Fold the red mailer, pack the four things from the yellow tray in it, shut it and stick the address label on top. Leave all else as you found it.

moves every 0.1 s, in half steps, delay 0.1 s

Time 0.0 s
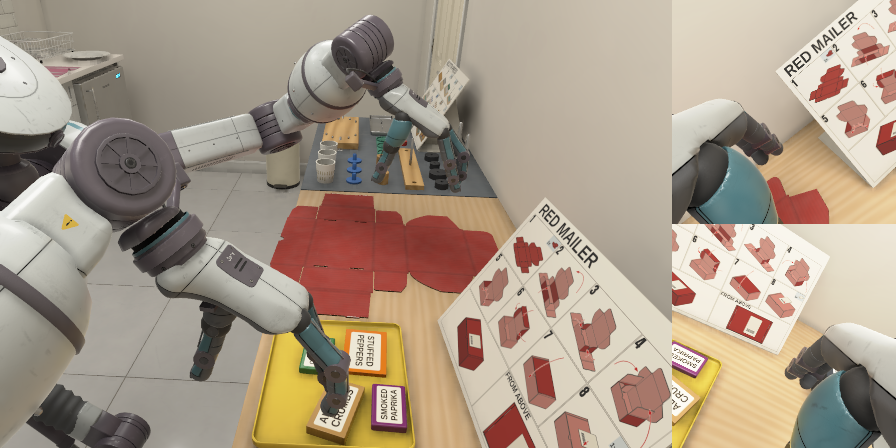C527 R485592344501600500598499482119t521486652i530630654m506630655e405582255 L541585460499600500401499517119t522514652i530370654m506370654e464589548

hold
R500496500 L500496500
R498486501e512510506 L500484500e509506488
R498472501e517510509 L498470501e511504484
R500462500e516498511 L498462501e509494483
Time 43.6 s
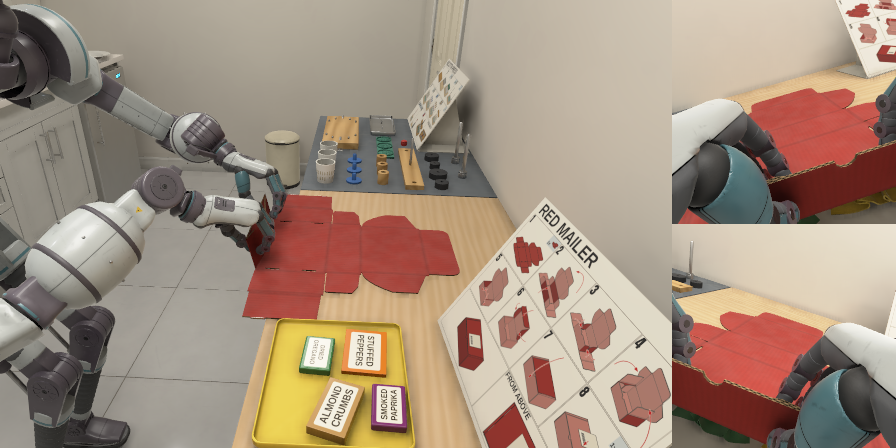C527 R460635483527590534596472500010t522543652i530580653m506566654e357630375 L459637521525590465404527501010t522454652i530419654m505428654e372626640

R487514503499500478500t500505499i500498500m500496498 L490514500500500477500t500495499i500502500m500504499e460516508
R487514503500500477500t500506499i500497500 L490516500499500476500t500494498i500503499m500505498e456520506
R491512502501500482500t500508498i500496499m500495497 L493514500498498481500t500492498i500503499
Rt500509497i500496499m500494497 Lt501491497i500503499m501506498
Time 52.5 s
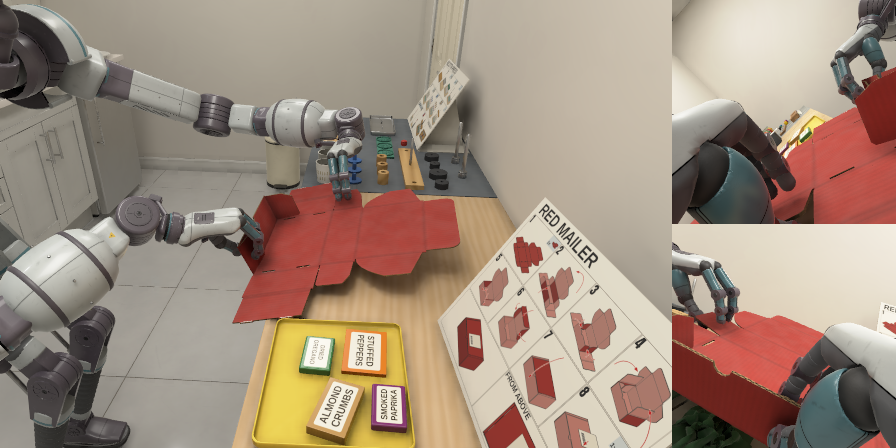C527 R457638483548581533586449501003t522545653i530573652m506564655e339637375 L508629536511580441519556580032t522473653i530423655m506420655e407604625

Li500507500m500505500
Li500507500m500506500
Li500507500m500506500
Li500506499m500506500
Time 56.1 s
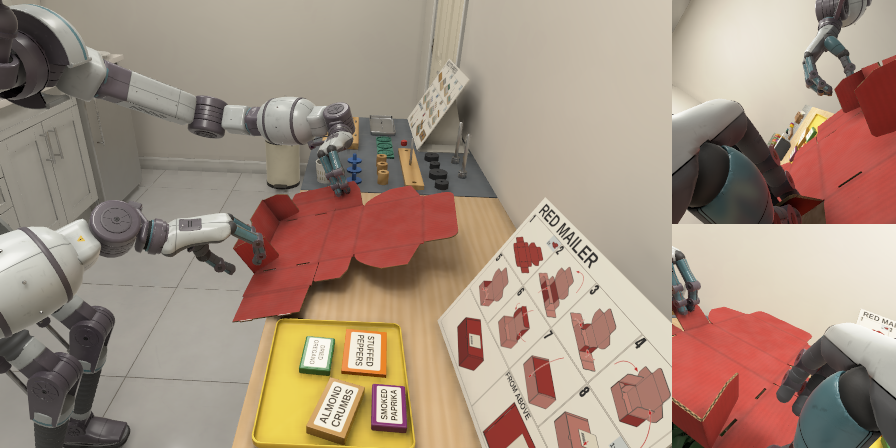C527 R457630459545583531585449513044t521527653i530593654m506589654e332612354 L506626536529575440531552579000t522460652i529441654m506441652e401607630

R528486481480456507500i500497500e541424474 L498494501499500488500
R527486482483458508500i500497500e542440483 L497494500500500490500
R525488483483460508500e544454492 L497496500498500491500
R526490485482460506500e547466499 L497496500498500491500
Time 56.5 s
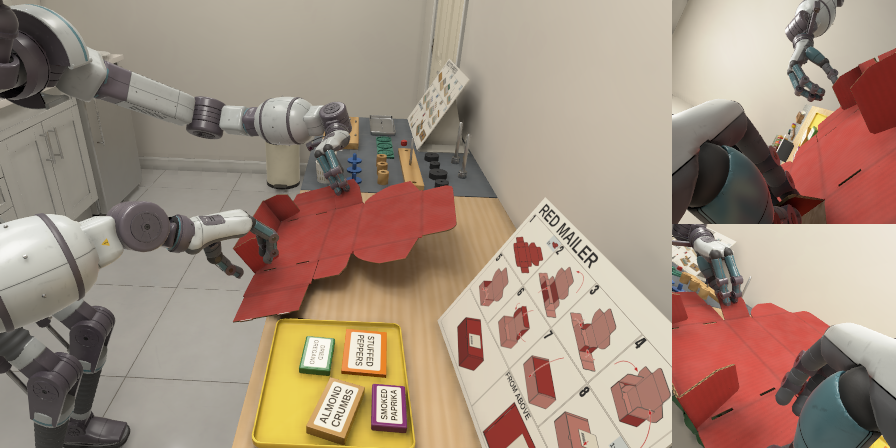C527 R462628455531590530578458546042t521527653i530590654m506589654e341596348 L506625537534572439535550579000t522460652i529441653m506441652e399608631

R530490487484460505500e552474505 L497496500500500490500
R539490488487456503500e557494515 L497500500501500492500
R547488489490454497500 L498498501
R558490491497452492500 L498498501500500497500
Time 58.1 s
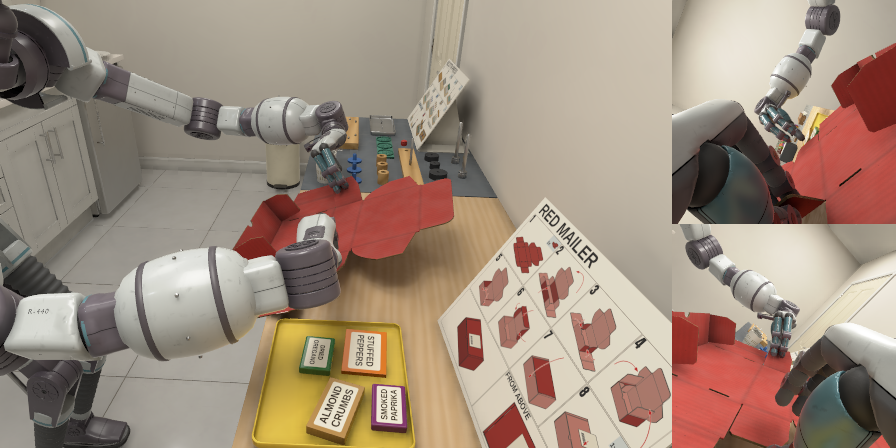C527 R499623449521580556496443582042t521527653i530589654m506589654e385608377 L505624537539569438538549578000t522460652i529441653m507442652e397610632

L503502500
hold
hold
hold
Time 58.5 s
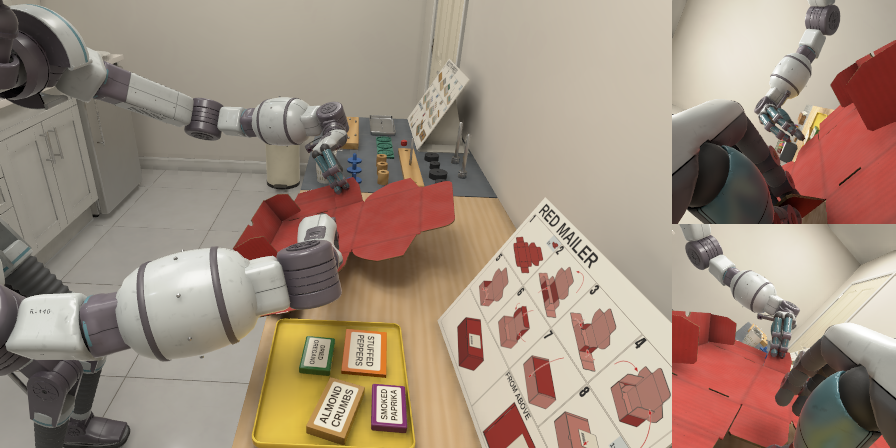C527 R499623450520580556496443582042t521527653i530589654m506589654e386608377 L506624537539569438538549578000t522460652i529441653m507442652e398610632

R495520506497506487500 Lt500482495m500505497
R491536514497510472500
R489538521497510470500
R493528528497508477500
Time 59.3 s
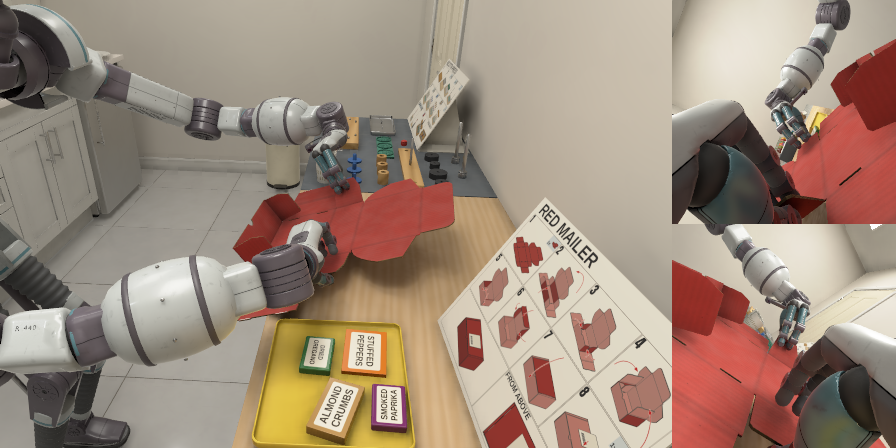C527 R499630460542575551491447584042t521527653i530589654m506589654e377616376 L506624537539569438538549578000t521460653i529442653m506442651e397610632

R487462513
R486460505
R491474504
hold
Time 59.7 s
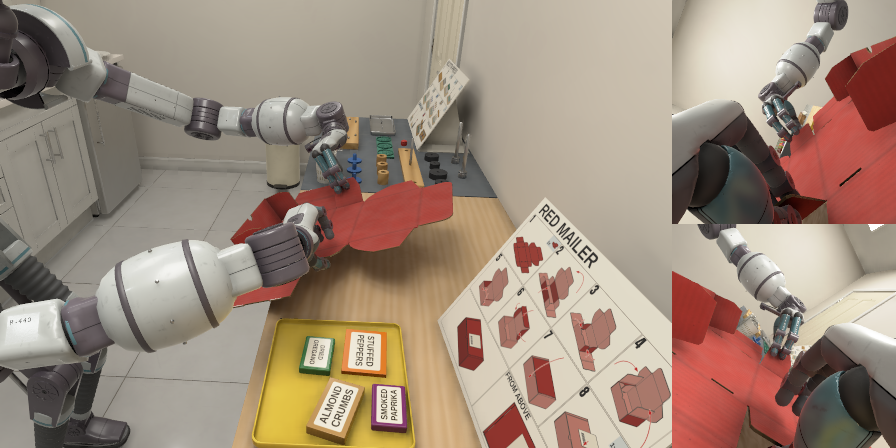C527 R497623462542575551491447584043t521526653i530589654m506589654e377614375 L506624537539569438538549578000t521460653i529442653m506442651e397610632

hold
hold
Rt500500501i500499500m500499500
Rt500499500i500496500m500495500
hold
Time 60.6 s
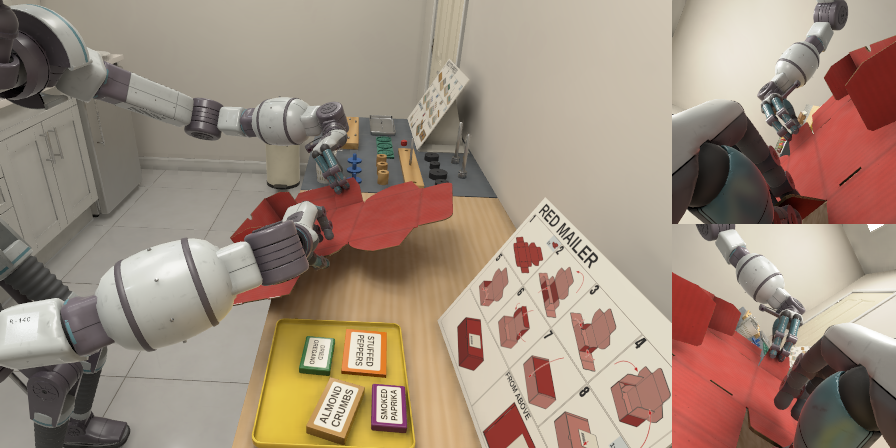C527 R497623463542575552491447584039t521525653i530584654m506583654e377614375 L506624537539569439538549579000t521460653i529442653m506443651e397610632

Ri500496500m500495500
Ri500496500m500495500
Ri500496500m500495500
Ri500496500m500495500
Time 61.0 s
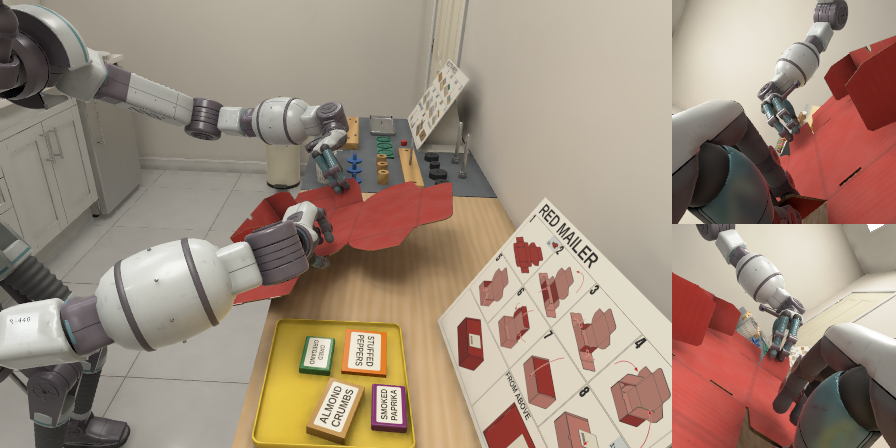C527 R497623463542575552491447584033t521524653i530579654m506577654e377614375 L506624537539569439538549579000t521460653i529442653m506443651e397610632

Ri500496500m500495500
Ri500495500m500495500
Ri500495500m500495500
Ri500495500m500495500
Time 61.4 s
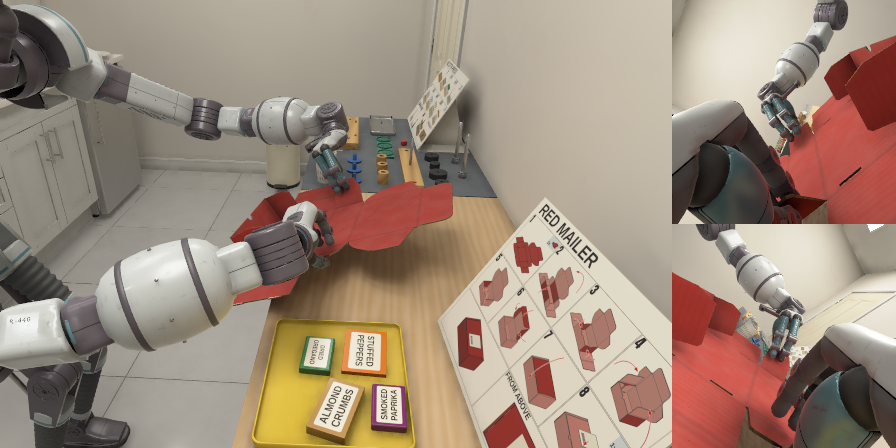C527 R497623463542575552491447584028t521524653i530574655m506571654e377614375 L506624537539569439538549579000t521460653i529442653m506443651e397610632

Ri500495500m500495500
Ri500495500
Ri500495500
Rt500509499i500497499m500499499
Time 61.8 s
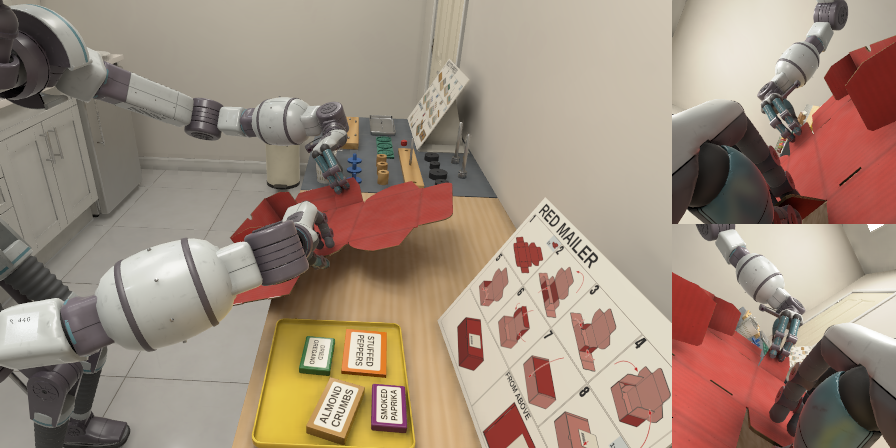C527 R497623462542575552491447584022t521524653i530568655m506565655e377614374 L506624537539569439538549579000t521460653i529442653m506443651e397610632

Rt501518498i500494497m500497498
Rt502526495i499489495m500494497
R500500500t502523494i499489495m500494497
Rt501518495i499487495m501492497
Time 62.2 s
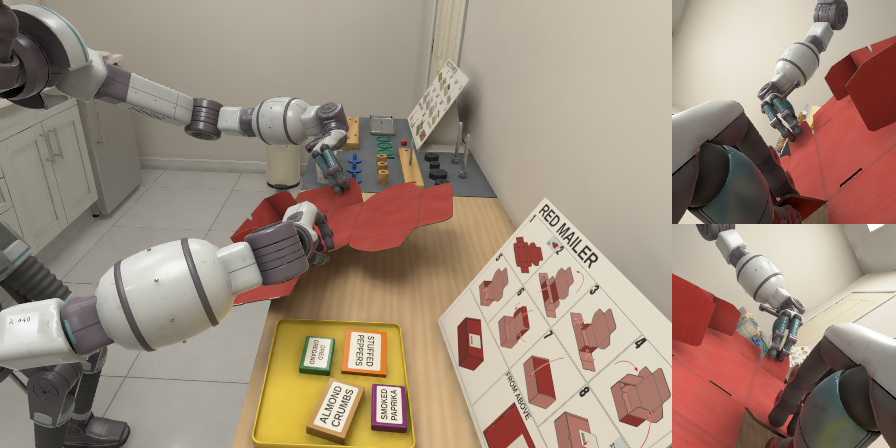C527 R497623462542575552491447584004t522538652i530562652m506562653e377614374 L506624537539569439538549579000t521460653i529442653m506442651e397610632

Ri500486495m501491497
Rm501490497
Rt501518495i499485494
Rt501520494
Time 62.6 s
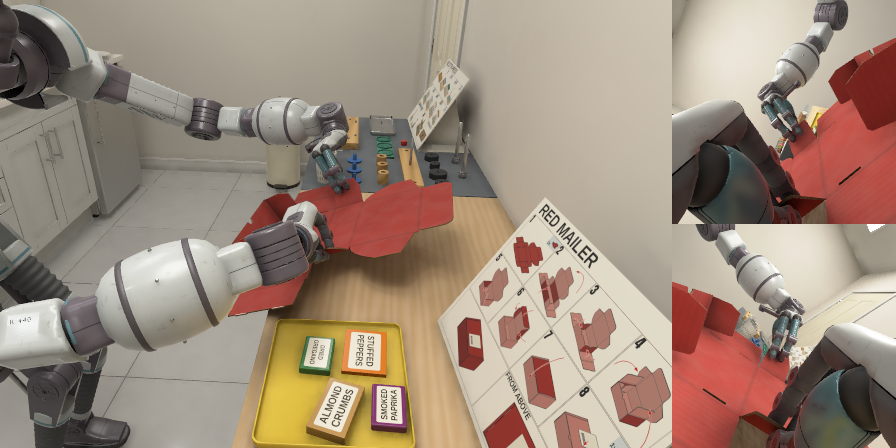C527 R497623463542575552491447584000t522540652i531559653m507559653e377614375 L506624537539569438538549578000t521460653i529442653m506443651e398610632

hold
Lt500481494i499515493m501505497
hold
R507502510494502509500 L502504496507500510500
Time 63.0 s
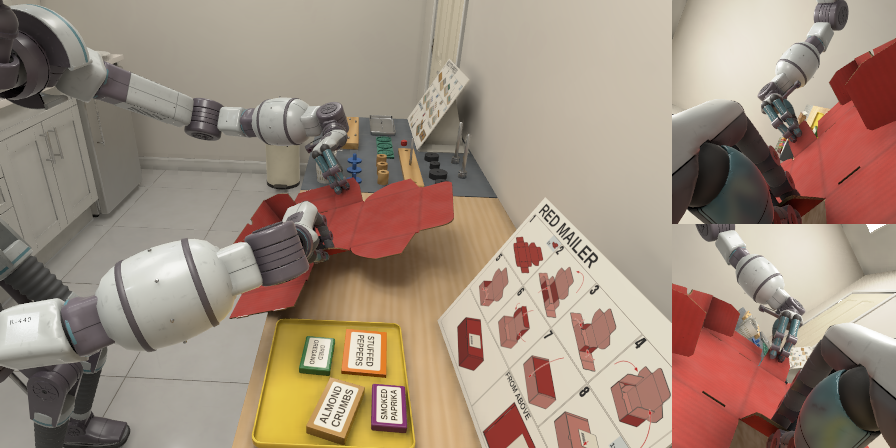C527 R497623463542575552490447584000t521539652i526558653m507559654e377614375 L506624537539569438538549578000t521460653i530442653m506443651e398610632

R516506521486502521500 L504508489515498523500
R522508529482504526500 L506508485519498531500e537458489
R522510531482504529500 L505512484520498533500
R520512530482502526500e555460523 L503510485522498531500
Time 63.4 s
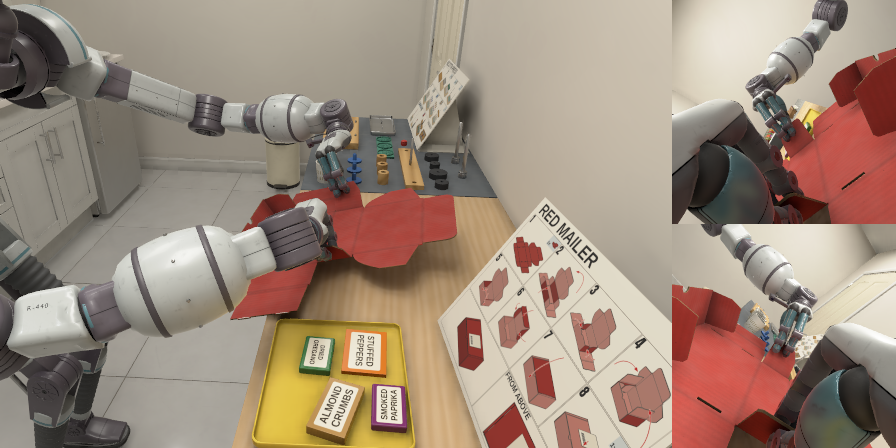C527 R499624466532583545498453588000t521540652i526558653m507558654e384610377 L506626535529578445530547583000t522461653i533443653m507443651e402605630

R519514525480500523500 L502510483522498529500
R520516523480498523500 L502512486521496524500
R520518523481498522500t501518494i502486494m500492495 L502518486523494520500
R517516525481496517500 L503518488525492519500
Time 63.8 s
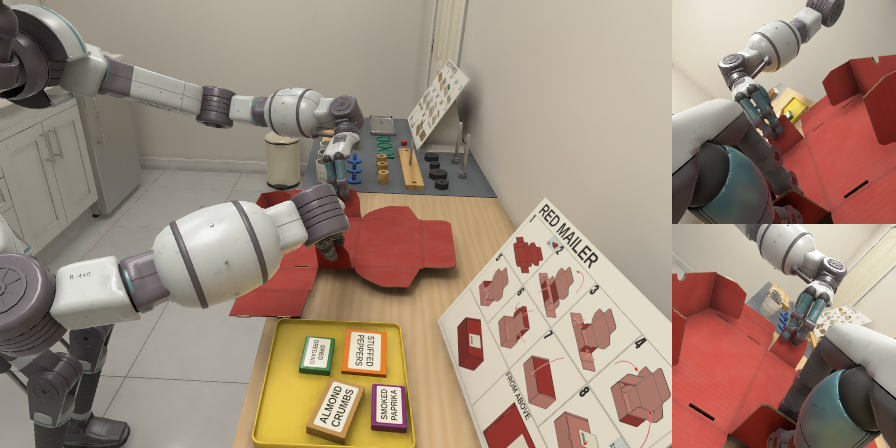C527 R503628471515593533506466594000t521541652i526558653m507558654e396602383 L506629533512590459519539590000t522461653i533443653m507443651e410598626

R512512526477496513500 L500516487523492517500
R509508525477496510500t499519494i494491496 L496512488524492512500
R507506525479494509500 L493508488523494507500t501480494
R503508520484494505500 L491506489522494506500
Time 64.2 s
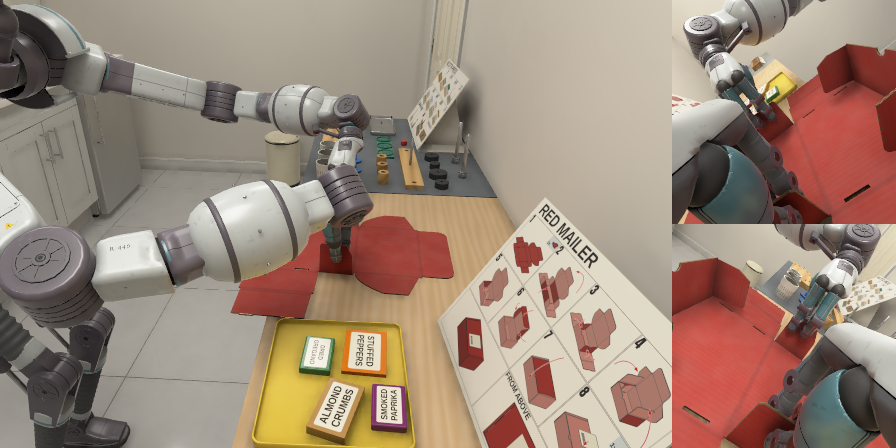C527 R505631476503598518506482598000t523539652i534557653m506557653e406596392 L506633531502597477509523597000t521461653i533443653m507443651e415592622

R504508515490498503500i498487494 L493508488521494504500e515472493
L496508491515496503500
hold
Ri503486493
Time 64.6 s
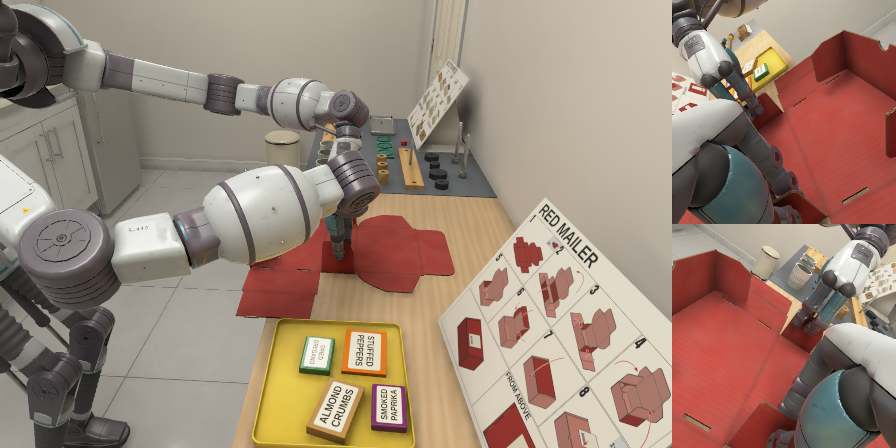C527 R506632478500600509505491600000t521540652i526558653m506558653e411593396 L505634530500600491504509600000t521461653i533443653m507443651e417587621

hold
Rt501516495i503487494m501493496 Lt502482495i496513494m500504498
Rt500507498i501495498m500497498 Lt501493498i498505498m500502499
R501504502t500499500i500500501m499500500 Lt500501500i501500500m501500500
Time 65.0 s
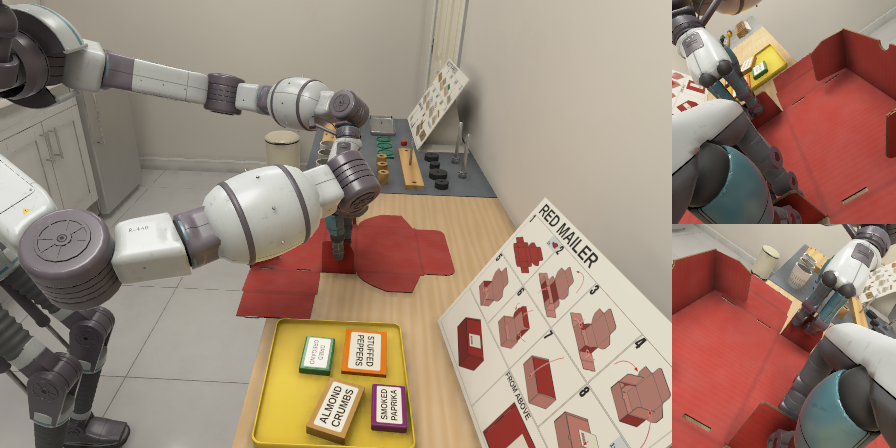C527 R506632479500600509504491600000t521540652i526558653m506558653e411593396 L504634530500600492504508600000t521461653i531443653m507442651e418587621

Rm500501500 Li503499500m500499500
Rt500499500i500501500 Lt501500500i501498500
Rm500501500 L501504502498500501500t501500500i501498500m500498500
Rt500498500i499502500m500503500 Lt501501500i501497500m500497500
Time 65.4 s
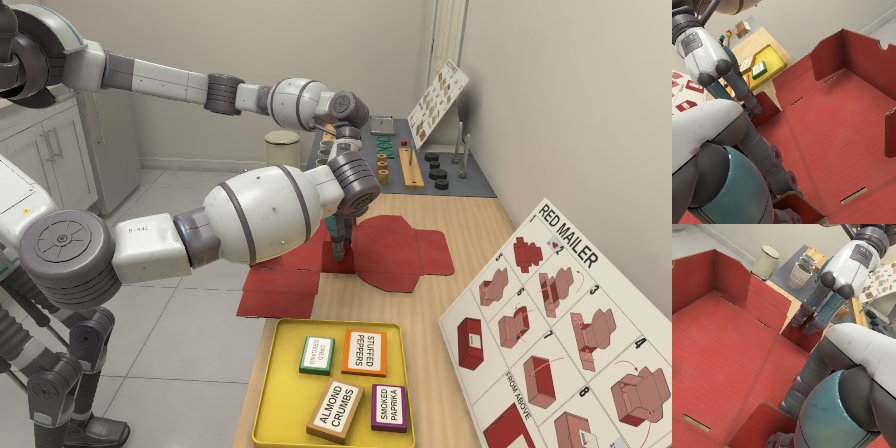C527 R506632479500600509505491599002t521538652i526559653m506559654e411593396 L504635530500600492504508600001t520463653i532442653m507441651e418587621

Rt500495500i498512502m500508500 L500500500t500505500i502491501m500491501
Rt500490501i501517501m500515501 Lt500509500i501485501m499487502
Rt501486501i501520501m500521502 Lt501512500i499480502m499486502
Rt501483501i502515500m500513500 Lt501515500i499483501m499486502
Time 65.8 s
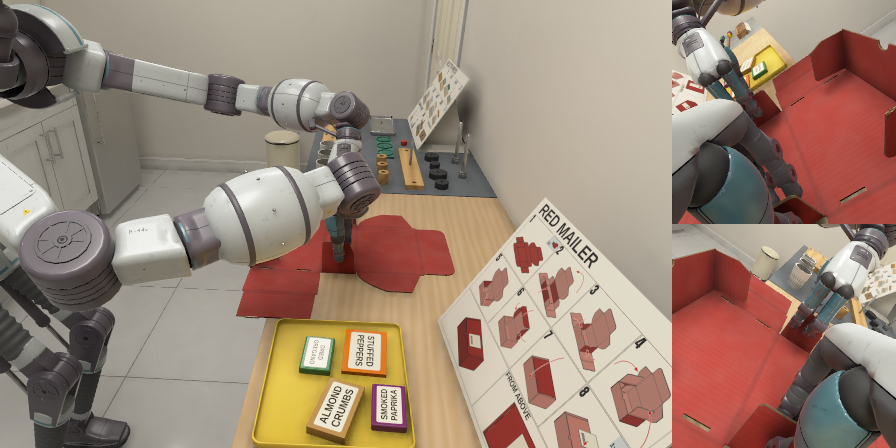C527 R506632479500600509504491599016t521532652i525569654m506567654e410593396 L504635530499600491504509600015t521468653i534434654m507433652e417587621

Rt501485500i503512500m500513500 Lt501513500i498486501m500485502
Rt500489500 Lt500509499i497492500
Rt500495499 Lt500498500m500493501
Rt500503500 Lt500494500
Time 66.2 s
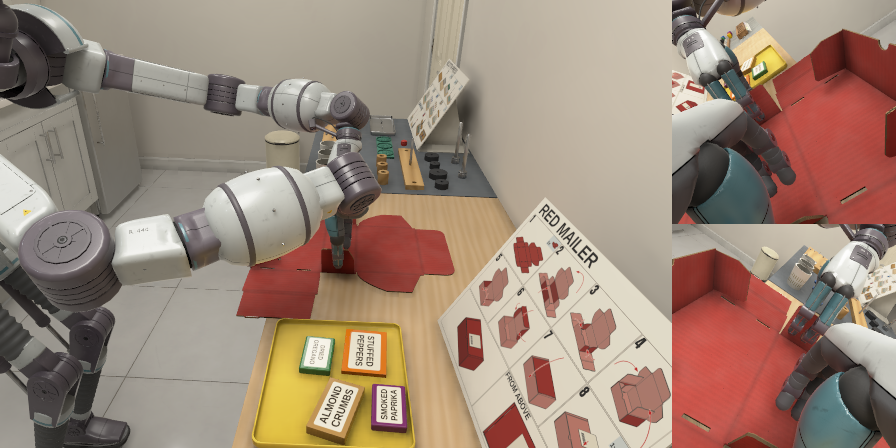C527 R506632479500600509504491599051t522514653i529586654m506585654e410593396 L504635530499600491504509600049t522484653i531414655m506415654e417587621

R500490510504500499500t500508500 L506492491494500499500
R500480523512500499500t500508501 L514482479488500501500t500495500
R501480527522500499500t500507500i501500500 L513480475481500502500t499496500
R500488523527500499500t500506500 L512488476476500501500t499496500
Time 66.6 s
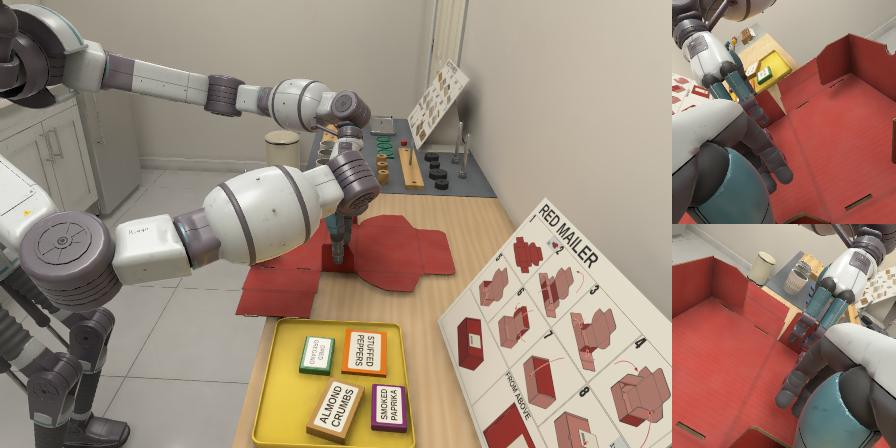C527 R506630481501599513504487599049t522517653i529587654m506587655e410594397 L506633527499599487504513599046t522479653i530413655m506413655e418588619

R500498520533500500500e486536501 L507496480470500500500
R500504520536500498500t500505500 L502502483466500501500
R499512516537500499500 L497510487461500502500
R501516512539500498500 L499514488461500502500e480552490
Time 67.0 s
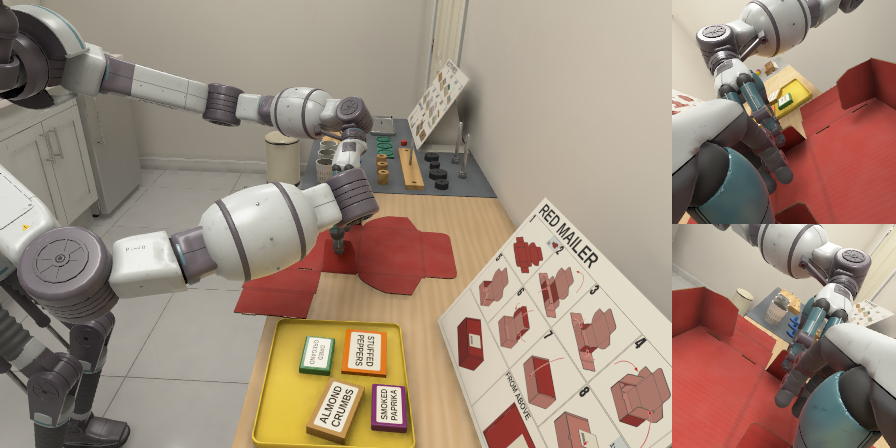C527 R506628487502593536504464593045t521522653i530587654m506587655e407601397 L507631522498594466504534594044t521477653i530413655m506413655e416595617

R499522508539500498500 L500522490464500502500
R499528506537500499500t499501500 L501526492466500501500
R501530504534500499500t499500500 L500532493471500502500
R501526504529500498500t500499500 L501530494480500500500
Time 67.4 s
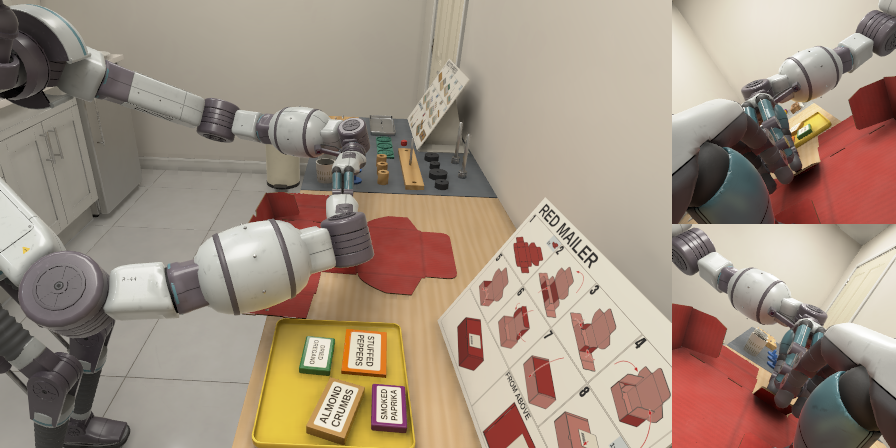C527 R506631489503580560503440580043t521524653i530587654m506587655e403613401 L507634519497581442504558581043t521476653i530413655m506413655e412607614

R500518503517500499500t500498500 L499520496488500501500t500501501
Lt500502501
Rt500495500 Lt500504501
Rt501494500 L500508497500500500500t501505500
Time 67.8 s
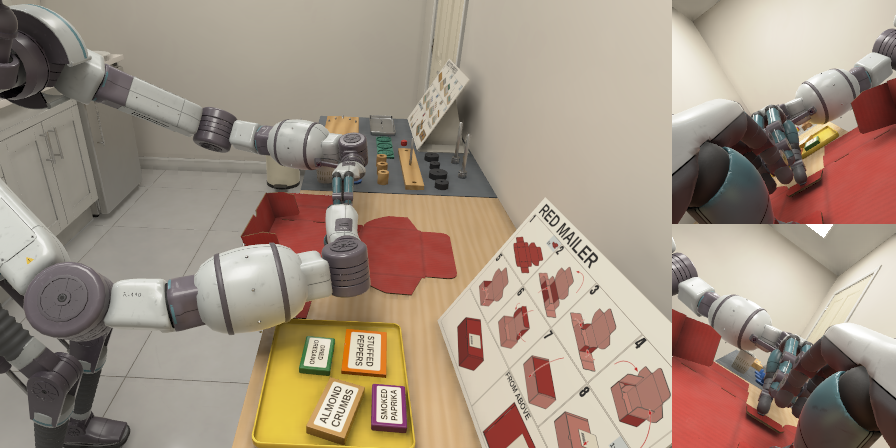C527 R506633490503571571503429571041t521526653i530587654m506587655e401619405 L507636518497575434503566575040t520474653i530413655m506413655e411612611

Rt501493501
Rt501493501 Lt502506500
Rt501492501 Lt502507501
Rt501491501 Lt502507501
R501510502 L502506499501500502500t502508501
R501508502497498502500t502490501 L503502500507502502500
R506496498479496509500t502489501 L506490505523506507500t502508501
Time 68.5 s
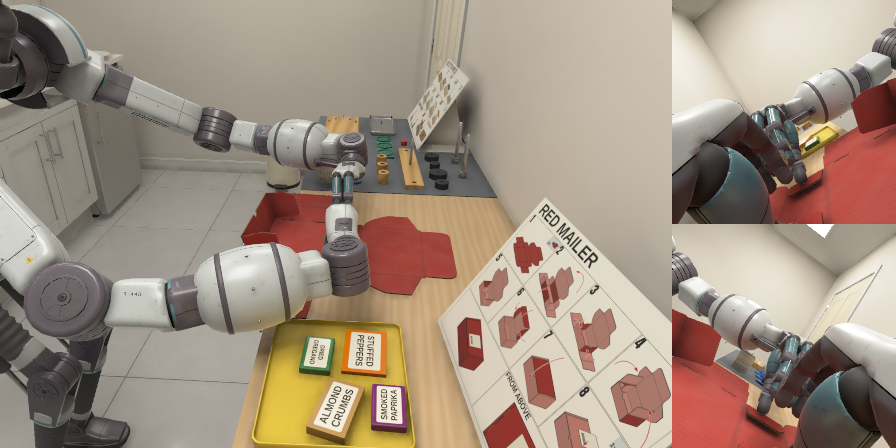C527 R506633490503571571503429571042t521525653i530587654m506587655e401619405 L507636518497576435503565576042t521475653i530413655m506413655e411612611

R510484493461492515500t502488501e543426487 L513474510541510514500t501508501
R512476486451490518500 L516474518549510518500
R513480480449490519500 L515490523553510520500t499499500e556408467
R514496472450492523500t499501500 L516508531553508523500t499495499e553418454
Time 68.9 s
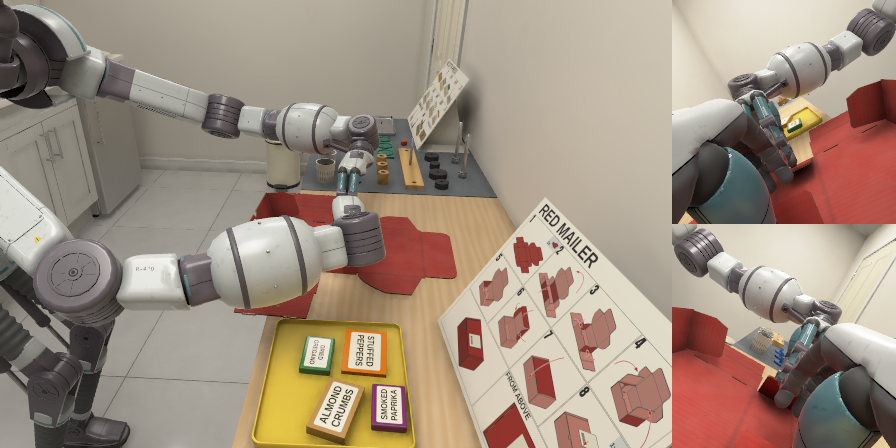C527 R507631488493586551504449586053t523514654i530587654m506587655e409606404 L509633521486589456503545589050t522483654i530413655m506413655e419598609

R514508466449494526500t499506500 L518512534551506521500t499494499e549426442
R515518461451494528500t499507500 L516518531545506519500t499495500
R514518462452494527500t499507500 L514514525538504516500t500496500
R508512474465496517500t499505500 L507510515524502509500t500496500
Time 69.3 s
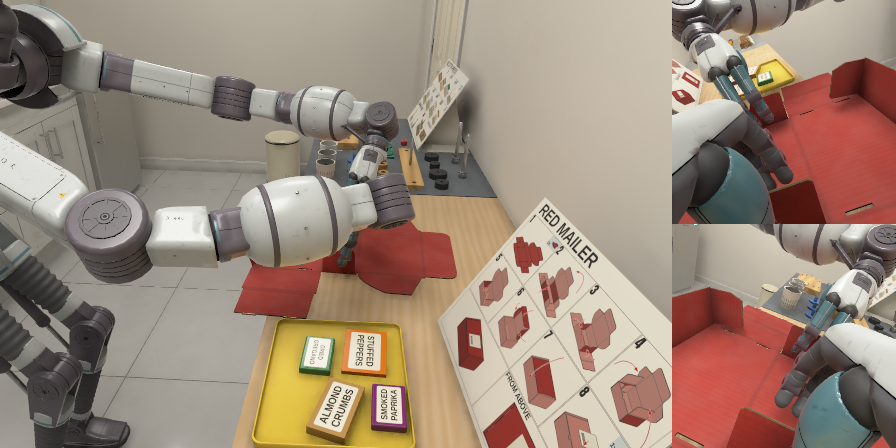C527 R509633480473595517505484599049t522518654i530587654m506587655e421589412 L511636529470595490504511599044t521478653i530413655m506413655e429583597

Rt500504500 L502502506511502501500
R500498497t500504500 Lt500497500
Lt500497500
R500502500500500500500t500503500
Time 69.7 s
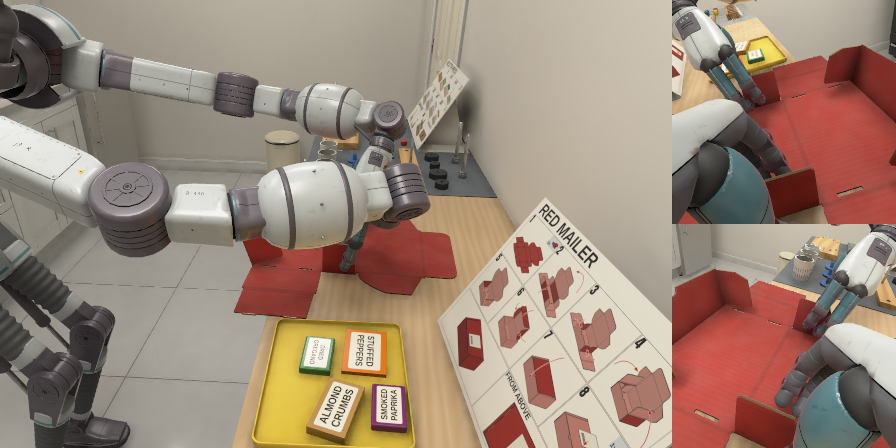C527 R510634476466594502504499600044t521523654i530587654m506587655e425584419 L512637532466594501505500600041t522474653i530413655m506413655e432580592

Rt500503500
Rt500503500
R500502503t500503500
hold
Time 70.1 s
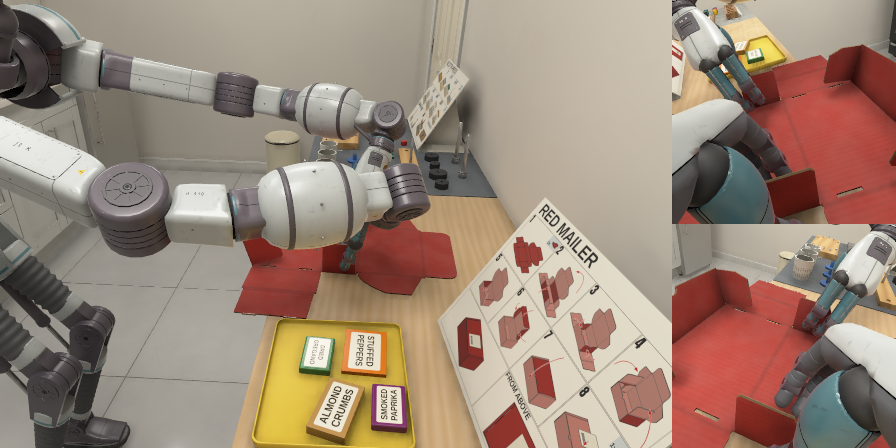C527 R510634476466594502504499600040t522526654i530587654m506587655e425584419 L512637532466594501505500600039t522472653i530413655m506413655e432580592

hold
hold
R501500494500504500500t500504499i500499500m500497500 L499460498t500497500i500503500m500503500
R503500490500506500500t500506499i500496500m500495500 L496422498500500497500t500498500i500502500m500501500
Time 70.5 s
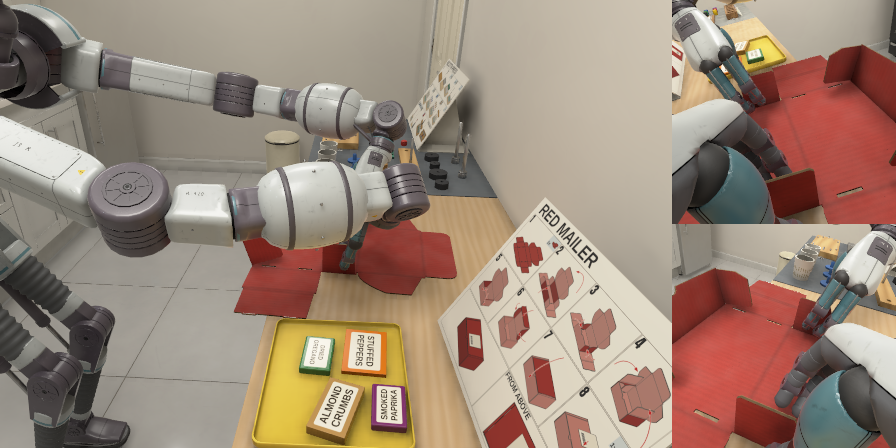C527 R510635476466594502504499600039t522528654i530587654m506587655e425584419 L512636532466594501505500600039t522472653i530413655m506413655e432580592

R501498489500506500500t500506500m500495500 L480428490501502484500t500491498i500506499m500504499e486476564
R500498493500504500500i500496500m500495500 L460460480502504473500t500498500i500502500m500502500
Rt499503500i500496500m500495500 L447482477503504465500t500496499i500503499m500502499
Rt499504500m500495500 L441488472502504456500t500492498i500506498m500503499
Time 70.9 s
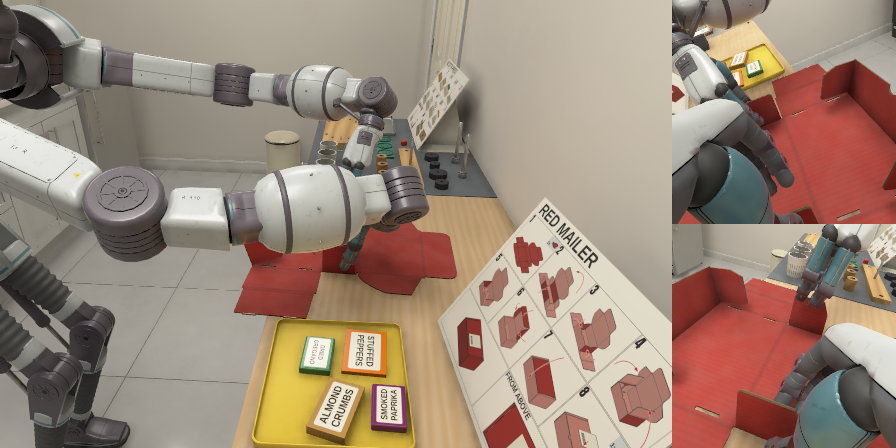C527 R510635474466594503508500600027t522534654i530582654m506581655e424585417 L507623529480598504506497600029t522466653i530418654m506416654e429576604

Rt500505500i500496501m500495500 L434498467502506453500t500501500i500499500m499500500
Ri500496500m500495500 L432504464502506450500m500499501e452506579
R500500497t500505500i500495500m500495500 L439526463504506449500e457510566
Rt500505500i500494500m500495500 L452558464507508450500e464524545
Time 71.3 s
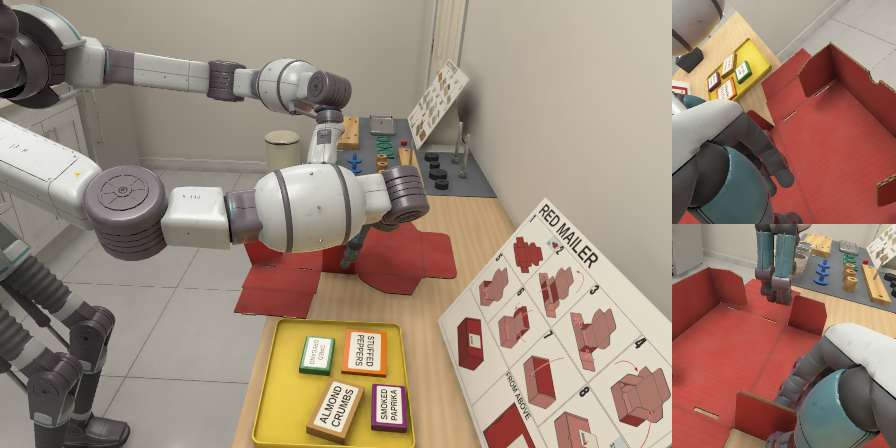C527 R510634474466594503508499600017t522539653i530578655m506575655e424584417 L495624522517598508508490599029t522466652i530418654m506417654e419577623

Rt500505500m500495500 L467580467508508458500t500501501e474534525
Rt500505500i500495500m500495500 L483572478505504474500
Rt500505500i500494500m500495500 L491560489502502486500
Rt500505500i500494500m500495500 L498550497
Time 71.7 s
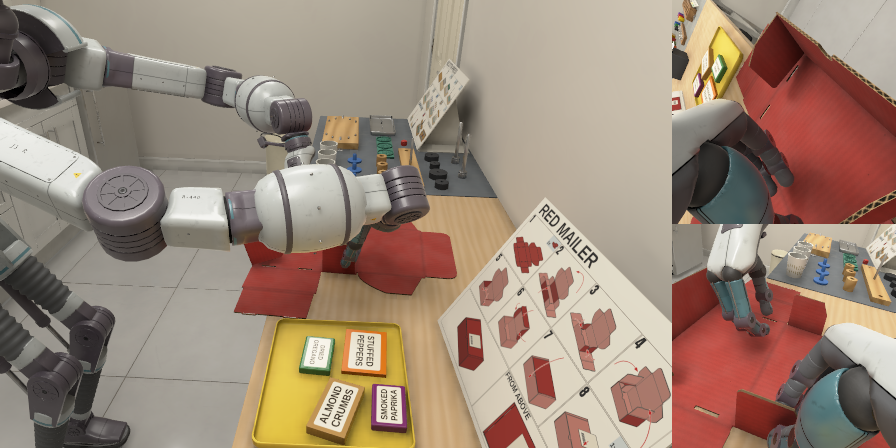C527 R510635474466594503508499600005t522545654i530572655m506569655e424584417 L490638517542590512509483598031t522468653i530417654m506416655e414583629

Rt500503500i500494500 L500534500
Rt500505498i500497498m500498498 L500526503
Rt502514495i499493496m500495497
Rt503523491i499488494m501493496 Li502495502
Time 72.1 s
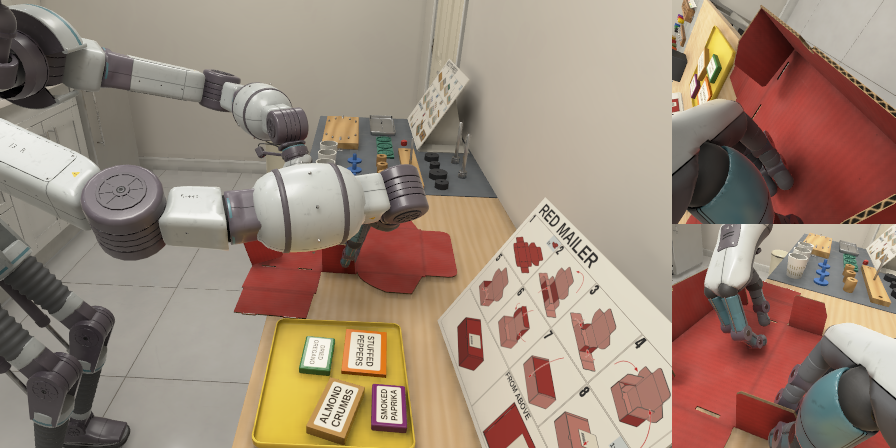C527 R510634474466594503508499600000t521547654i530567655m506567655e424584417 L490641516544589511509484598029t522468654i528421653m506416655e412586629

Rt503524490i499486494m501492496 Li502494503
Rm501491496 Li502493503
Li503492503
R501500502t503522491 L500520507i503491503
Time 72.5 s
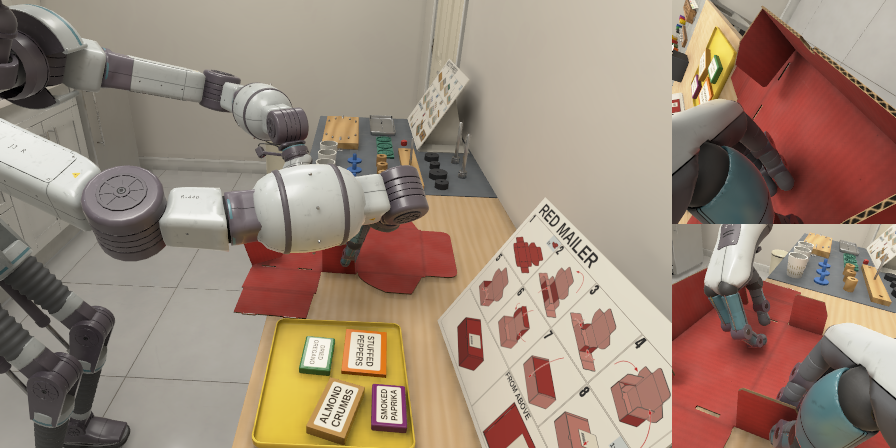C527 R510635474466594503508499600000t521549653i529567654m506567654e424585417 L490641516544589510509484598029t522468654i529421654m506416655e412586629

R501500504 L498518507504498502500i503490503
R499500506500498500500 L492518506i503490503
R498500507500496500500 L489520506504496502500i503490502
R498500507500494500500 L485520507504494502500i503490502
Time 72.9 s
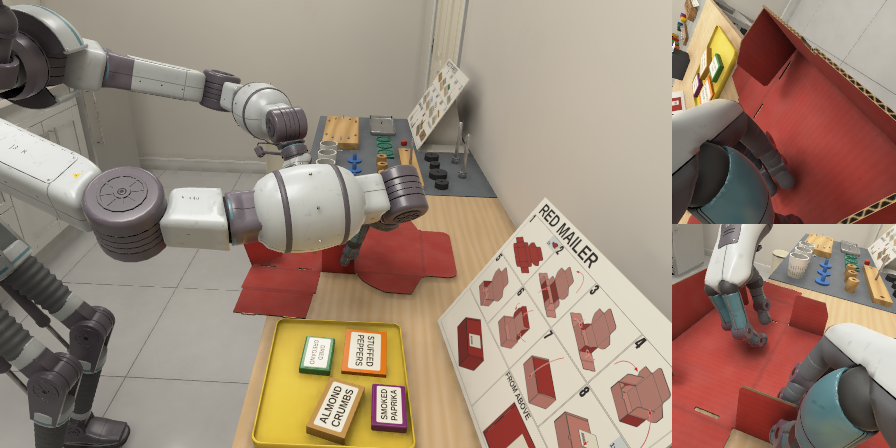C527 R510635475466594503507499600000t521549653i529567654m506566654e424585417 L490641516544589511507484599030t522468654i530419655m506416655e412586630

R498500507 L484520505504496502500i503490502
R498500504500496500500 Li503490502
Li503490502
Li503489502
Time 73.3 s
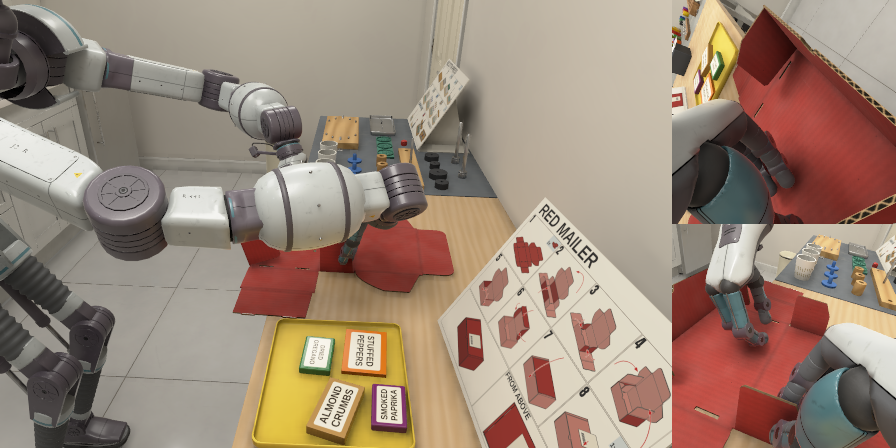C527 R509634476466594502503500600000t521549653i529567654m506566654e424585417 L488641517544589512504484599030t522468654i530418655m506416655e411586631

R503500500
hold
R493494500499500486500e480504455 Li503488501
R481486502498500468500
R473480501498500458500 L496520501504500502500
